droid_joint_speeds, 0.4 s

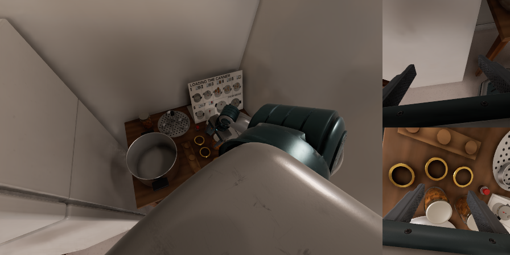R joints -29 37 13 134 37 -91 121, 311 -419 922, 21 2 -98, 95 -25 20, 87. L joints -28 -2 43 130 53 -83 124, 314 373 921, 61 -27 -74, -40 -92 0, 128. Torso joints 921. Base. Head -44 56. Camera 101 -51 1635, 40 -39 -83, -70 -71 0

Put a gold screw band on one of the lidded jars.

[0.43, 0.17, -0.80, -0.46, -0.05, 0.06, -0.88, 0.32, 0.00, 0.00, 0.00, 0.00, 0.00, 0.00, 0.00, 0.00, 0.000, 0.000, 0.000, 0.000, 0.00, 0.00]
